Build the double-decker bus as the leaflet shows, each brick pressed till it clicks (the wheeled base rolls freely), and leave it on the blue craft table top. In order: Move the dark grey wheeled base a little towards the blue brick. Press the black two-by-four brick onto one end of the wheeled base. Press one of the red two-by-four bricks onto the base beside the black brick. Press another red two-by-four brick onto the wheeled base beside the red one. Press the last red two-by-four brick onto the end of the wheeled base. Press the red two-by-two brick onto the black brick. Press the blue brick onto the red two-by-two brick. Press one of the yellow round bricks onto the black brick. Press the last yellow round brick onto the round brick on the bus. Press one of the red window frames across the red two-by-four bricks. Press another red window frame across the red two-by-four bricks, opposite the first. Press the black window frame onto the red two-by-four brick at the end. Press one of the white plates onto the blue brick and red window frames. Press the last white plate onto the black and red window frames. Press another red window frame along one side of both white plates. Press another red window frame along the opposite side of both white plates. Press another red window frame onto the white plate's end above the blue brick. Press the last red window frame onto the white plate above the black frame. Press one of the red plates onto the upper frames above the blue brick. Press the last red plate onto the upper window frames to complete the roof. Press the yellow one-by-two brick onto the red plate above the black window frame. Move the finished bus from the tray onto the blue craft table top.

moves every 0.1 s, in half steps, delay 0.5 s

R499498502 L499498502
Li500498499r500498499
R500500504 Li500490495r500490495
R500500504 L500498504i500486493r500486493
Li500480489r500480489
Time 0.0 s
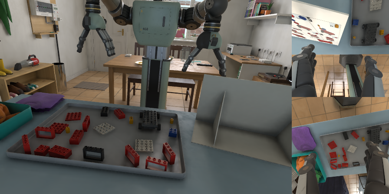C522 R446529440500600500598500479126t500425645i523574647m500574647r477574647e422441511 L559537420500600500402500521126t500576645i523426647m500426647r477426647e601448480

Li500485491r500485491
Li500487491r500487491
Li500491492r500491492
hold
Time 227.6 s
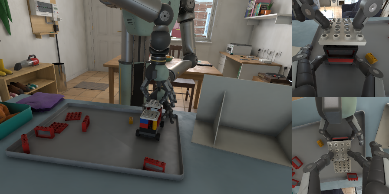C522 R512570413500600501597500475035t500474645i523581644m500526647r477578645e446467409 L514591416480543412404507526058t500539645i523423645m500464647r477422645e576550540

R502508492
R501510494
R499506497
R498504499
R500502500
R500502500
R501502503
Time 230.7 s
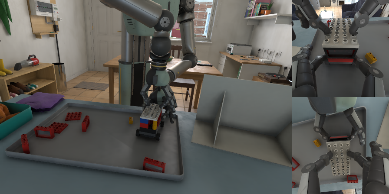C522 R513574410499600500597501475036t500471644i523581644m500524646r477578645e449469408 L514591416480543412404508526058t500539645i523423645m500464647r477422645e576550540

R498498504
hold
hold
Rt500511497i500499500m500482494
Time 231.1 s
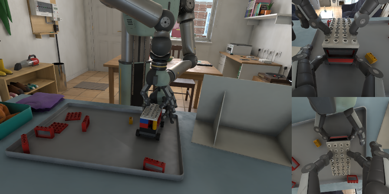C522 R513574410499600501597501475035t500472645i523581644m500525646r477578645e448469408 L514591416480543412404507526058t500539645i523423645m500464647r477422645e576551540

Rt500507498i500504497m500488496r500506497
Rt500499500i500513492m500499499r500516490
Rt500493500i500518489m500506500r500518489
Rt500492500m500508500
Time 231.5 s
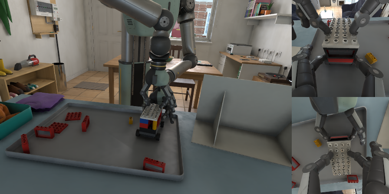C522 R513574410500600501597500475035t500473645i523581644m500526647r477578645e448468408 L514591416480543412404507526058t500539645i523423645m500464647r477422645e576551540

Rt500491500i500511491m500508500r500511492
Rt500493500m500504500r500508494
Rt500497500m500501500
R499498502t500500501
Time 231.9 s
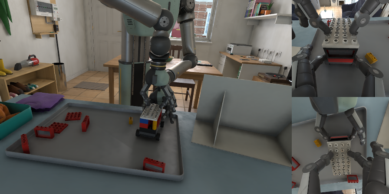C522 R513574410500600501597500475036t500473645i523588640m500526647r477587640e448468408 L514591416480543412404508526058t500539645i523423645m500464647r477422645e576551540

R491488500t500501500
R481480497500498500500m500498500
R461476493498490499500t500505500m500495500
R443476488498482499500t500508500m500492500
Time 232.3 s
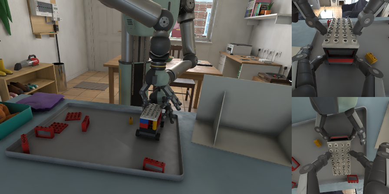C522 R513574410500600501597500475051t500464645i523599633m500533647r477601630e447468408 L514591416480543412404508526058t500539645i523423645m500464647r477422645e576551540

R431482484501472498500t500507500m500495500
R428490482501464498500t500505500m500495500e428488521
R428498482499462497500t500505500m500496500e431490524
R427502484499464497500t500504499i500504497m500494499
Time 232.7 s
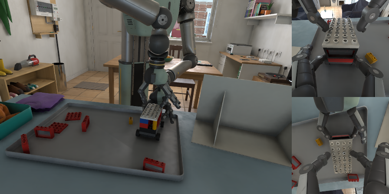C522 R510572410500600501597500476050t500465645i523598633m500533647r477602630e442467409 L514591416480543412404508526058t500539645i523423645m500464647r477422645e576551540

R425504483501464498500t500501500i500504496m500499500
R426504481501462498500t500502500m500497500
R426506481499462497500t500506499i500500499m500491498r500499501
R428508482498462499500t500501500i500502499m500498500r500501499
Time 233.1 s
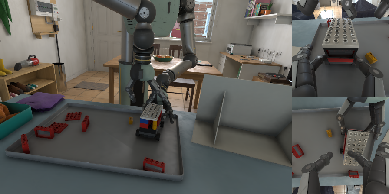C522 R495569406502600501600498498037t500472645i523598633m500526647r477602630e426464414 L514591416480543412404508526058t500539645i523423645m500464647r477422645e576550540

R425508483500462500500m500502500
R428508482501462498500m500505501
R430510483501462498500r500502498
R428510482501462498500
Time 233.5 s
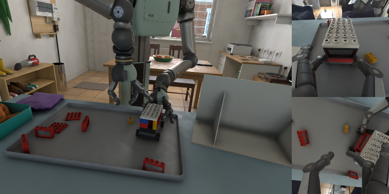C522 R479570401504600502597496526030t500475645i523601630m500522646r477602630e411466422 L514591416480543412404507526058t500539645i523423645m500464647r477422645e576550540

R428510482501462498500
R428512482501462498500
R430512483501462498500
R428512482503462499500
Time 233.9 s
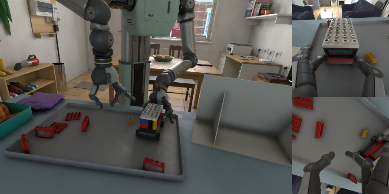C522 R462572397505600503585494552028t500476645i523603629m500522646r477601631e401468429 L514591416480543412404507526058t500539645i523423645m500464647r477422645e576550540

R428512482503462499500
R430514483503462499500
R427514484500462500500
R428516482500462500500
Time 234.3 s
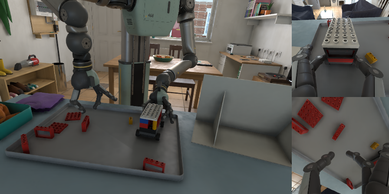C522 R447575393505600506567492574029t500476645i523603629m500522646r477601631e395469435 L514591416480543412404508526058t500539645i523423645m500464647r477422645e576550540

R430518483502462501500
R434520483503464499500
R447520488503466499500
R463518492500472500500
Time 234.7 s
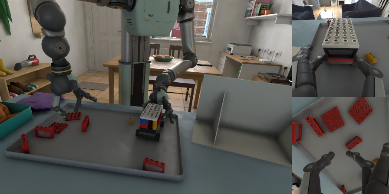C522 R429579388504599509541490591029t500476645i523603629m500522646r477601631e394470437 L514591416480543412404507526058t500539645i523423645m500464647r477422645e576550540

R481510497499484502500
R493504501
hold
R501498503500500500500
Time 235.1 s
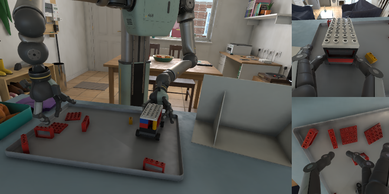C522 R416583385502599512518488598029t500476645i523603629m500522646r477601631e395471435 L514591416480543412404507526058t500539645i523423645m500464647r477422645e576550540

hold
hold
R498510504
R494524503500502500500
